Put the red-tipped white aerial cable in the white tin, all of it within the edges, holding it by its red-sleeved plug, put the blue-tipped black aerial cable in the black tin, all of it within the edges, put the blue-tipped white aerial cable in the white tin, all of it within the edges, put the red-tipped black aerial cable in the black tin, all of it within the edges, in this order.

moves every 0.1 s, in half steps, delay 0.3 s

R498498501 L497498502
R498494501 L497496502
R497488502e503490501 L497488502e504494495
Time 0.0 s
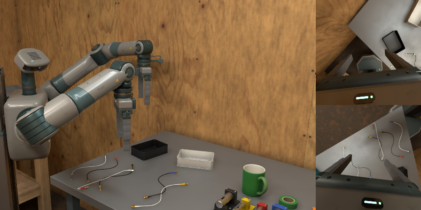C515 R471613538500600500472500596128e412580488 L484603660500600500527500404128e421551716

R497476502e501478502 L498478501e504482495
R497464502e503466501 L497464499e504468495
R497452502e503454501 L496452500e504456495
R498440501e501444502 L496440500e504448495
R498430501e502436503 L497430502e503442493
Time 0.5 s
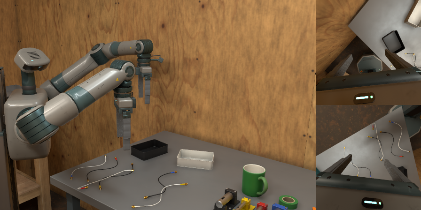C515 R471612538499600500472500596128e412579488 L484602660500600500527500404128e421550716

R498426501e502432503 L497428502e502440492
R497430502e502436503 L497432502e503442493
R497436502e501440502 L498438501e503444493
R497440502e501442502 L498440501e504446495
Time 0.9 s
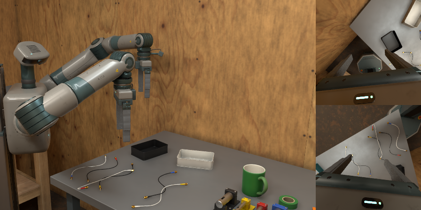C515 R472604538500600500472500596128e412570488 L484593660500600500527500404128e421541716

R498440501e501442502 L498440501e504446495
R497438499e501440502 L497438502e504446495
R496440500e501442502 L497440502e502446496
R497444502e503444501 L497444502e502448496
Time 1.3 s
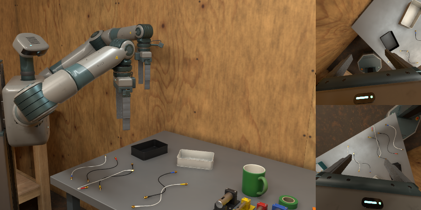C515 R471593538500600500472500596128e412560488 L484583660500600500527500404128e421532715

R497442502e503444501 L497444502e504448495
R498444501e503446501 L497444502e505448497
R498440501e503444501 L498442501e504446495
R497442502e503442501 L497442502e504446495
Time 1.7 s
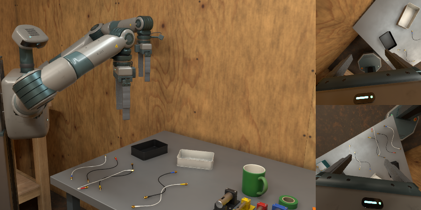C515 R471584538500600500472500596128e412551488 L484574660500600500527500404128e421523715

R497440502e501442502 L497442502e504446495
R497442502e501442502 L496442500e504448495
R497440502e501442502 L497440502e504448495
R497440502e503444501 L497440502e504448495
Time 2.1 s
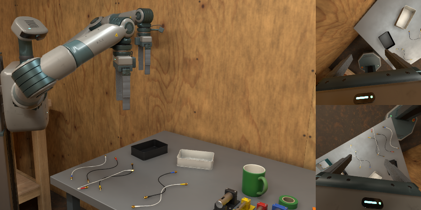C515 R472576538500600500472500596128e412542488 L484566660500600500527500404128e421514715

R497440502e503442501 L497440502e504446495
R497440502e503442501 L497442502e504446495
R497442502e503442501 L497442502e504446495
R497446502e502446499 L497448502e505448497
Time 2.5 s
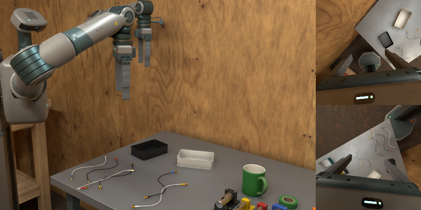C515 R472566538500600500472500596128e412533488 L484556660500600500527500404128e421505715

R498456501e502452499 L496456500e506452498
R497468499e502466499 L496470500e506466498
hold
L497492502
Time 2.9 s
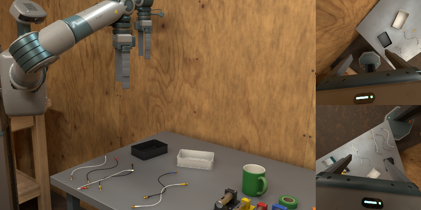C515 R471557538500600500472500596128e412524488 L484547660500600500527500404128e421495715

hold
hold
R487528501500498500490e502534489 L475496528
R474562500500496500476e503570479 L455496555
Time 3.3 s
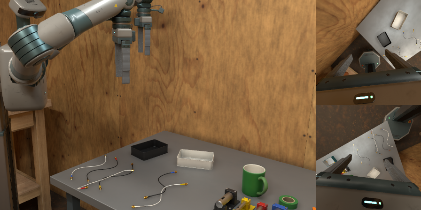C515 R472554538500600500473500596128e412520488 L484544660500600500527500404128e421491716

R463596498500492500500e499606469 L433496584
R457612497499490498487e491620468 L421496596
R455622493500490500500e480618470 L414498603
R454626492500492500487 L412498604
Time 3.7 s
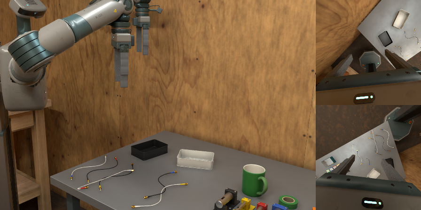C515 R470559537499600500471500596104e412524486 L481543665500600500527500404128e419490720

R453626490500492500500 L418498598
R454626492500492500487 L427498585
R453626494500490500500 L450498559e460502557
R455626493500490500486 L471498533
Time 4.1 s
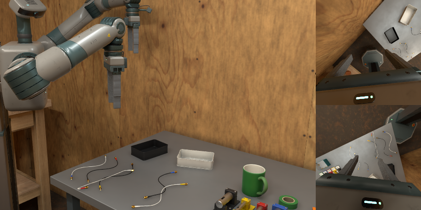C515 R464577537500600500467500594078e410543481 L470543679501600500527500404128e409488739

R455626493500490500500e436564482
R454626492500490500487e434552486
R454628492500490500500e432536487 L497500502500500500500
R452628493500490500487 L497498502
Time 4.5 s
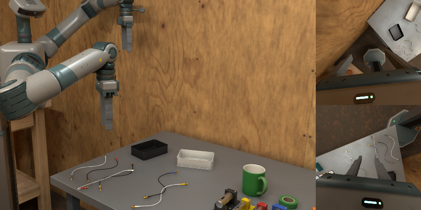C515 R456600535500600499461500592051e401558478 L460543690500600500527500404128e401488750

R452626493502490499500
R453622494501490497490
R458616494501492497500
R462602493499492498500e463500495
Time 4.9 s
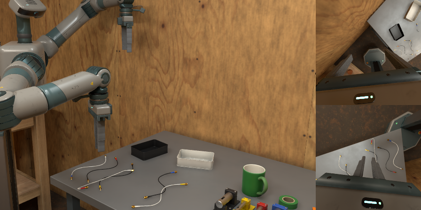C515 R450621533499600500456500590025e391565476 L460543690500600500527500404128e401488750

R473568496
hold
hold
R497500502
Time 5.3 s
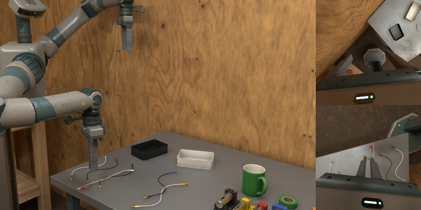C515 R443639532500600500452500588015e382568475 L460543690500600500527500404128e401488750

hold
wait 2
R497498502 L495498503
R497496502 L493498504
L493496504
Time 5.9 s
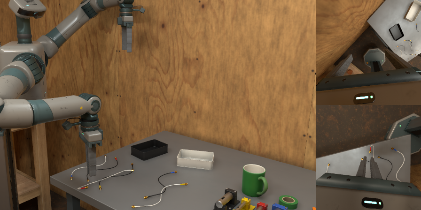C515 R442642532500600499452501587015e380568474 L460543690500600500527500404128e401488750

hold
R497496502
hold
hold
R498516501e506488498
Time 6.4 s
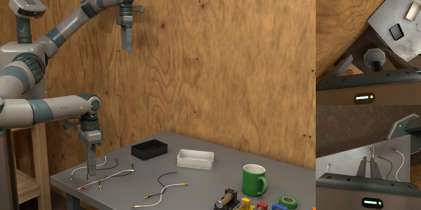C515 R442642532500600499452501587015e380568474 L460543690500600500527500404128e401488751

R498536501e513478499
R498556501e523470499
R498564501e528466499 L497500502
R498558501502498499500e530468502
R498548501e528474503
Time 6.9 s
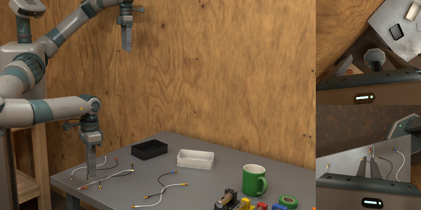C515 R442643532500600500452501587015e381566474 L460543690500600500527500404128e401488751

R498530504
R495514503500500500500
R488504500
R481500496
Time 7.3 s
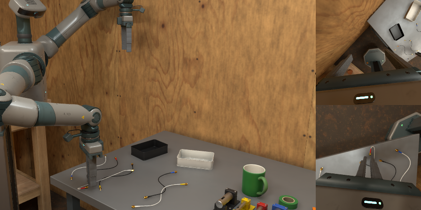C515 R442654532500600500451500587015e385561474 L460543690500600500527500404128e401488751

R476498492
R475498490
R479498490
R486498493
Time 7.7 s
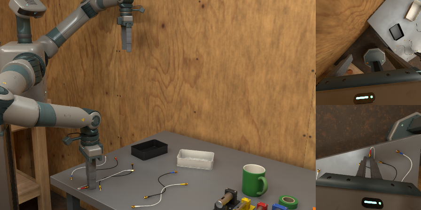C515 R442656532500600500451500587015e385561474 L460543690500600500527500404128e401488751

hold
R496498500
hold
R497498502500500500485
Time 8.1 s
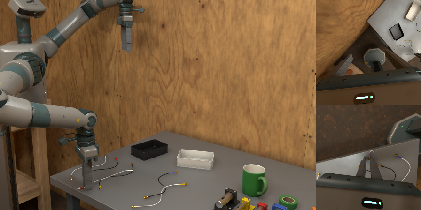C515 R438656531500600500451500587015e381561474 L460543690500600500527500404128e401488751

hold
hold
hold
hold
